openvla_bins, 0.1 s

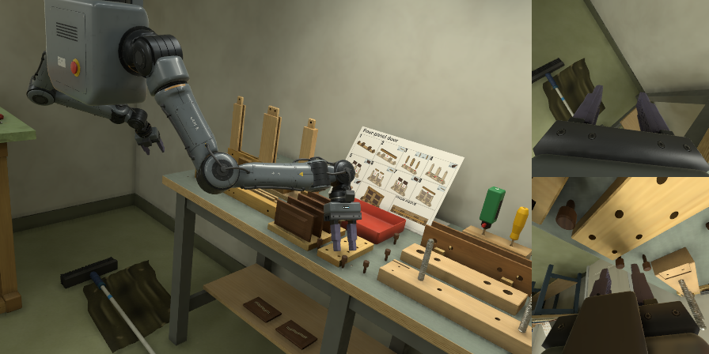R 220 195 1268, 4 98 -19, 96 2 28, 36. L -496 -122 2037, 15 57 81, 98 -17 -6, 58. Base. Camera 1452, 12 -93 -34

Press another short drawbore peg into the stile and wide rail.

128 133 128 128 128 128 99 128 128 128 128 128 128 156 128 128 128
